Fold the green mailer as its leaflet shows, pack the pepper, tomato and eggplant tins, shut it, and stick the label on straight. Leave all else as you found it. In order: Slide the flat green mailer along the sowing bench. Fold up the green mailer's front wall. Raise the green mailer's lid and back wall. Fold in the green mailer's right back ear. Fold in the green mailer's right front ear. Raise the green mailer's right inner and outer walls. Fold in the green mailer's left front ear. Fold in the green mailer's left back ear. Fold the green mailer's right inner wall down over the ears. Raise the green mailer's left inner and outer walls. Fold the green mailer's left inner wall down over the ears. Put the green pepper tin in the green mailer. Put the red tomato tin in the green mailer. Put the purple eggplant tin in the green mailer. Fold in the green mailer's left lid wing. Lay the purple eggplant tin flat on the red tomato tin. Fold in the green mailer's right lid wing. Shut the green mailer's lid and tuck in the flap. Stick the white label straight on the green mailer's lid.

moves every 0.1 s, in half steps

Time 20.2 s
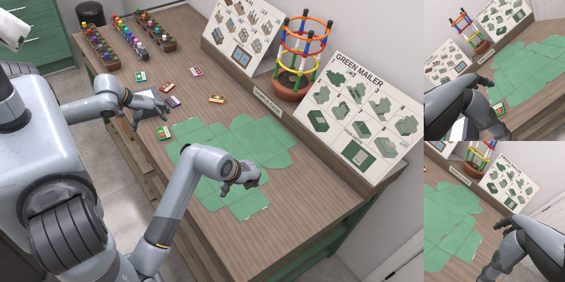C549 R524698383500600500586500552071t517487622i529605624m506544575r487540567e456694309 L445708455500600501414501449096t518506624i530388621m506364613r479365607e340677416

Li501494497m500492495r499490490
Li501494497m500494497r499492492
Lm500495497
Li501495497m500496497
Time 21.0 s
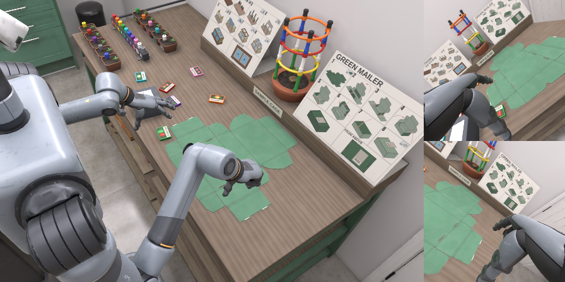C549 R527698384499600499585501552064t517490623i528597625m506544575r487540567e459693309 L448707457502600500412502453096t518506624i531378616m506351605r478356597e342678418

R589496533496498508500t500512501i499487498e609468511 L586478553501530491500t500501500i501495497m500496496
R601496535496500508500t500511499i499490492e591464532 L595476556501532491500i501495497
R597496537496498508500t500510494i499489486 L593476555501532491500i501495496
R592494534497498505500t500512486i499489487 L586474553501532491500i501495496
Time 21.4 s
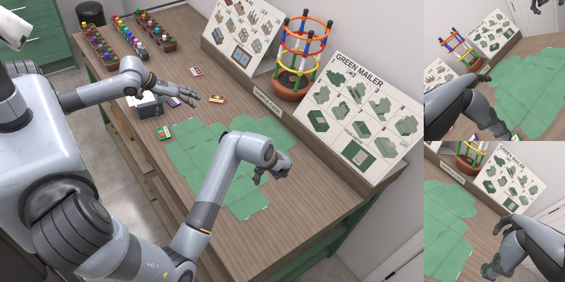C549 R548697392493600495584508553038t517507620i527579613m506544575r487540567e479686315 L469703469507600500403507476096t518506624i531372611m506347602r478356597e356678437

R589494533497498505500t500511485i499492492 L586474553501530491500i501496496
R592496534496498508500t500510490i500497498 L588474553501530489500t500499500i501495495
R594498536496498508500t500503496i500498500 L590476554501532489500i501494494
R594498536497498505500t500504499 L590478554501532491500i501492492
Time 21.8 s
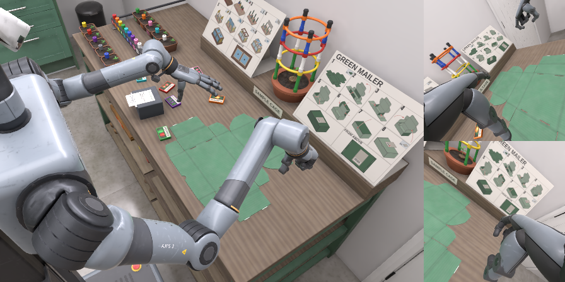C549 R568696399487599492583515554025t517517608i526574609m506544575r487540567e493674326 L488697481513599498401513499096t518506624i532365605m506347602r478356597e374674453

R567496524499500503500t500502499i500498499m500500499 L589478552501532491500t500501500i501492492
R529496509t500505499i499495498m500500497r500500498 L589476552501532489500t500502500i501493493
R504500501t500501500i500499500m500499500r500500499 L587476551501532489500t500501500
R499500498i500501501m500500501 L588476548501532491500t500499500
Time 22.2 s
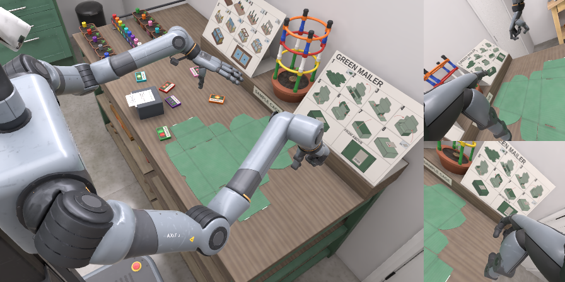C549 R574696401487599492583516553020t517520607i526571608m506544574r487540566e499667332 L507692493518598495404519523096t518507624i533357596m506347602r478356597e396666462

Rr500500501 L567482534502524493500t500499500
L530492515
Ri500501500 L503502503t500501500
hold
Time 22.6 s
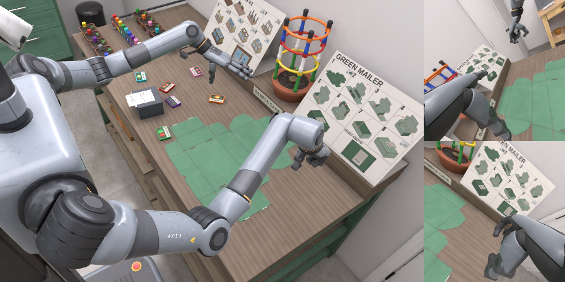C549 R575696401487599492583516553022t517520607i526573609m506544575r487540567e498667331 L514691496520598494407521530096t518506624i533357596m506347602r478356597e408660463

hold
Lt500499500
Lt500499500
R503502501
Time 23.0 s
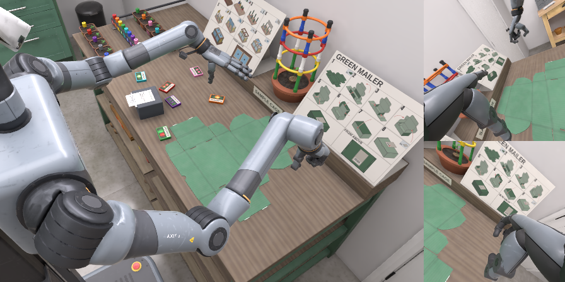C549 R575696401487599492583515553022t517520607i526573609m506544575r487540567e498667331 L513691496520598494407521530096t518506624i533357596m506347602r478356597e408660463

L500500500t500501500
hold
Lt500501500
Lt500499500
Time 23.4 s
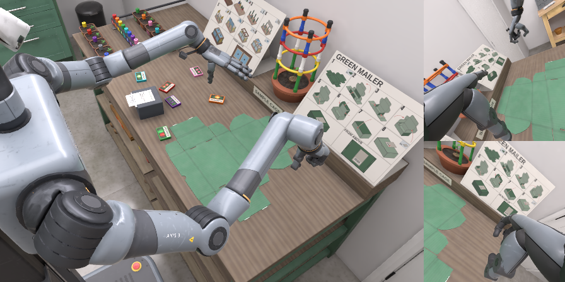C549 R575696402487599492583515553022t517520607i526573609m506544575r487540567e499667332 L513691496520598494407521530096t518507624i533357596m506347602r478356597e408660463

R502502499 L502502499
R500508500e502506499 L502506499e503510497
R499516498e502516499 L500516500t500501500e503522497
R499528498e502528499 L497528499e500532500
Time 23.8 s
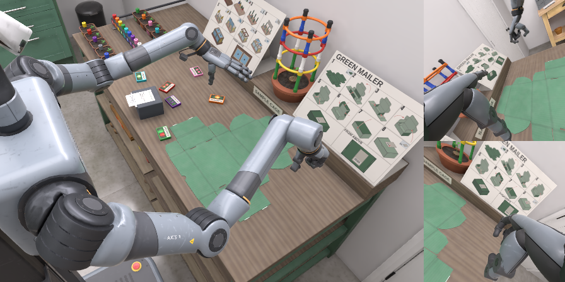C549 R575699401487599492583515553022t517520607i526573609m506544575r487540567e499668331 L513694496520598494407521530096t518506624i533357596m506347602r478356597e408662463

R500538500e500536500 L499540498t500501500e498538501
R500548500e500542500 L500548500t500499500e500542500
R500550500e498542501 L500550500e502544499
R500544500e500540500 L500544500e502542499
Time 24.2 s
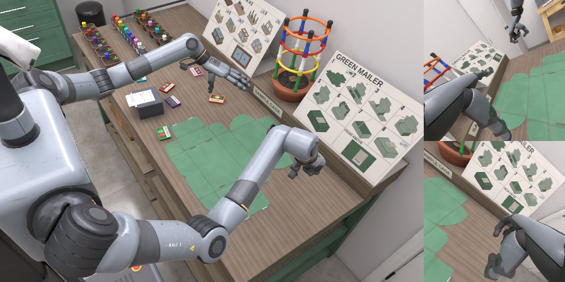C549 R575709401487599492583516553022t517520607i526573609m506544575r487540567e498677331 L513704496520598494407521530096t518506624i533357596m506347602r478356597e408671463

R500538500e501538502 L500538500t500501500e500540500
R499540498e500540500 L500538500e500540500
R498538501e500540500 L500538500t500501500e500540500
R500540500e500540500 L500540500t500499500e500540500
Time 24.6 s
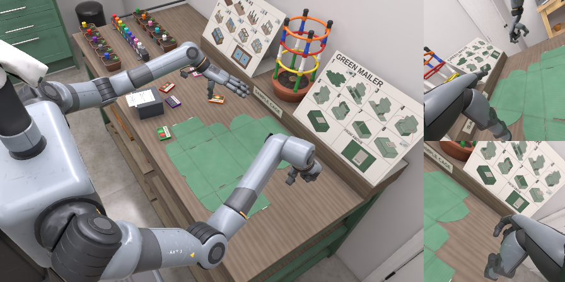C549 R575718401487599492583515553022t517520607i526573609m506544575r487540567e498686331 L513713496520598494407521530096t518507624i533357596m506347602r478356597e408680462

R500538500e501538502 L500538500e500540500
R500540500e500538500 L499538498e500540500
R500536500e502538499 L499538498t500501500e500538500
R499534498e502538499 L500536500e501538502
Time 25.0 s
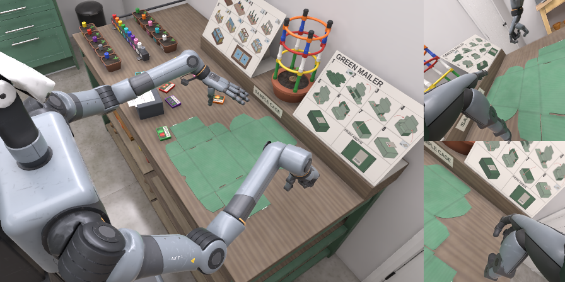C549 R575726401487599492583515553022t517520607i526573609m506544575r487540567e498694331 L513721496520598494407521530096t518506624i533357596m506347602r478356597e408688462

R500536500e501540502 L500536500t500501500e501538502
R500542500e501540502 L500540500t500499500e500540500
R500540500e501540502 L500540500e500540500
R500540500e500540500 L500540500e500540500
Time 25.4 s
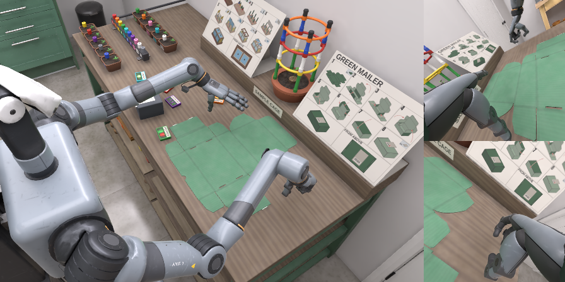C549 R575735401487599492583515553022t517520607i526573609m506544575r487540567e498703331 L514730496520598494407521530096t518506624i533357596m506347602r478356597e408697462

R500540500e500540500 L500540500t500501500e500540500
R499538498e502540499 L499538498e500540500
R499534498e502538499 L499534498t500501500e501540502
R500526500e503534501 L500524500t500499500e499534503
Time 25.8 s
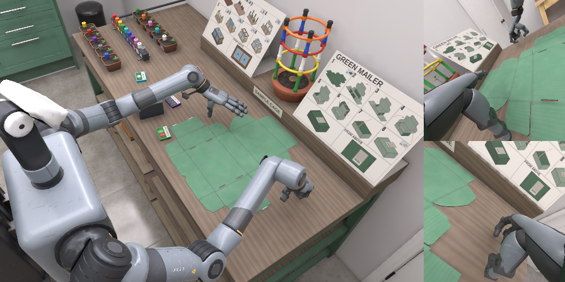C549 R575743401487599492583515553022t517520607i526573609m506544575r487540567e498712331 L513738496520598494407521530096t518507624i533357596m506347602r478356597e408706463

R500514500e503522503 L500514500t500499500e501520502
L500504500
Lt500501500
hold
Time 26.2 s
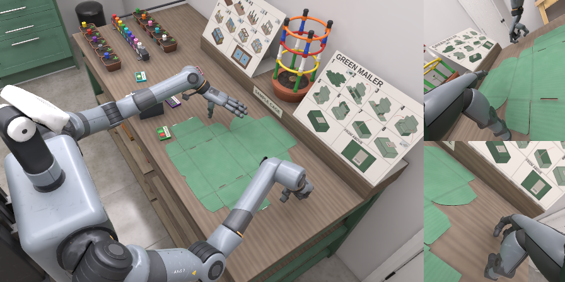C549 R575744401487599492583515553022t517520607i526573609m506544575r487540567e499714331 L514738496520598494407521530096t518506624i533357596m506347602r478356597e408708463

Lt500501500
Lt500499500
L497506499
L493516498
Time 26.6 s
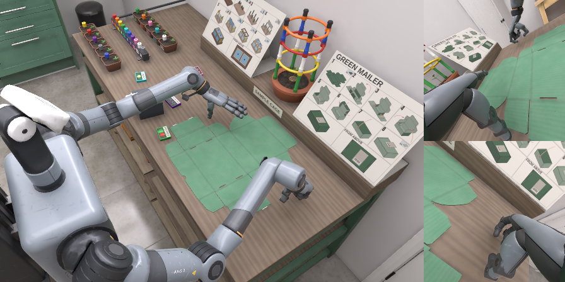C549 R575744401487599492583515553022t517520607i526573609m506544575r487540567e499714331 L513739496520598494407521530096t518506624i533357596m506347602r478356597e408708463

L491524499t500501500
L493526498
L493528498t500501500
L493528498498498501500t500499500
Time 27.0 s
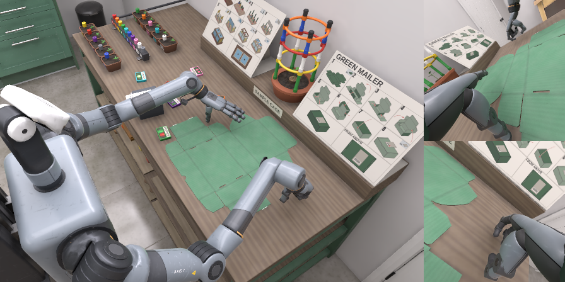C549 R575744401487599492583515553022t517520607i526573609m506544575r487540567e499714331 L511745496520598494407521529096t518507624i533357596m506347602r478356597e406710462

L496522493
L505510484
L516506471t500504499
R500500500 L524504460t501504499
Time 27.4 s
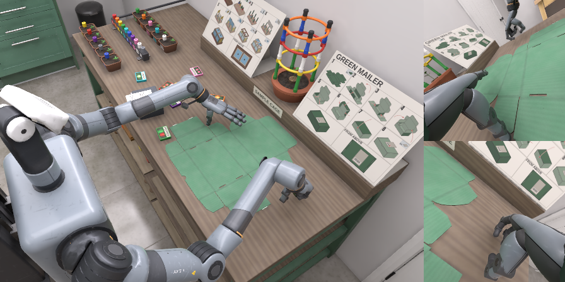C549 R575744401487599492583515553022t517520607i526573609m506544575r487540567e499714331 L513747491519598494406520529096t516510623i533357596m506347602r478356597e406712461

R499502498 L533504453
R497508497 L533504449t501499500
R496510495 L533504449t501498500
R495512497498498501500 L531504449t501499500
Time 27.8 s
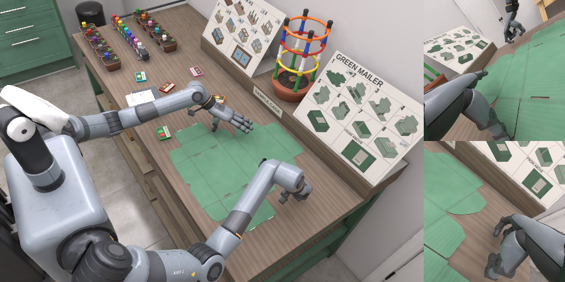C549 R574745401487599492583515554022t517520607i526573609m506544575r487540567e498715331 L520747481519598494406520529096t516514621i533357596m506347602r478356597e409714458

R495512497 L531502449t501501500
R495512497 L532502451t501502500
R497510497 L533502449
L533502449
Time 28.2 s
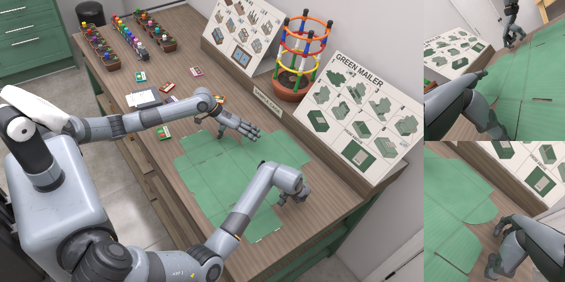C549 R573747400487599491583516554022t517520607i526573609m506544575r487540567e497716330 L527747470519598493406520529096t515517620i533357596m506347602r478356597e412716455

R498502501 L526502459
L512502479
Lt501497501
hold
